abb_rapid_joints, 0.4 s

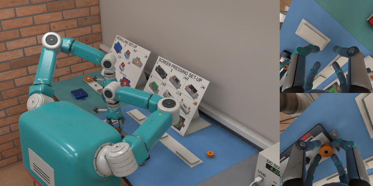R joints 103 17 -67 104 -84 94 -67, 313 57 61, 2 1 -100, 100 -7 2, 37, tips 0 -26 123, 25 0 123, 0 25 123, -26 0 123. L joints 142 62 -124 111 -50 67 123, 423 211 125, 0 0 -100, 33 94 0, 46, tips 0 30 123, 29 0 123, 0 -29 123, -29 0 123. Torso joints 293. Base. Camera -498 -955 938, 62 63 -47, 71 -71 -3
T_ROB_R: MoveAbsJ [103.1,17.3,-66.5,104.1,-83.6,94.4,-67.4], vmax, fine, tool0;
T_ROB_R: g_MoveTo 37.2;
T_ROB_R: Set_thumb [0.0,-25.5,122.8];
T_ROB_R: Set_index [25.4,0.0,123.3];
T_ROB_R: Set_middle [0.0,25.0,122.6];
T_ROB_R: Set_ring [-25.7,0.0,123.1];
T_ROB_L: MoveAbsJ [142.2,62.2,-124.5,111.1,-50.0,67.4,123.4], vmax, fine, tool0;
T_ROB_L: g_MoveTo 45.6;
T_ROB_L: Set_thumb [0.0,29.5,123.1];
T_ROB_L: Set_index [29.2,0.0,123.1];
T_ROB_L: Set_middle [0.0,-29.4,123.0];
T_ROB_L: Set_ring [-29.4,0.0,123.2];
Set_torso [292.6];
Set_base [0.0,0.0,0.0];

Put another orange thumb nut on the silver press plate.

T_ROB_R: MoveAbsJ [103.3,17.5,-66.3,104.2,-83.3,94.6,-67.4], vmax, fine, tool0;
T_ROB_R: g_MoveTo 45.7;
T_ROB_R: Set_thumb [0.0,-29.4,122.8];
T_ROB_R: Set_index [29.1,0.0,123.3];
T_ROB_R: Set_middle [0.0,29.6,123.0];
T_ROB_R: Set_ring [-29.0,0.0,123.0];
T_ROB_L: MoveAbsJ [142.3,62.0,-124.4,111.3,-49.9,67.2,123.7], vmax, fine, tool0;
T_ROB_L: Set_thumb [0.0,29.5,123.3];
T_ROB_L: Set_index [29.6,0.0,123.2];
T_ROB_L: Set_middle [0.0,-29.8,123.1];
T_ROB_L: Set_ring [-29.8,0.0,123.3];
Set_base [0.1,0.0,0.0];
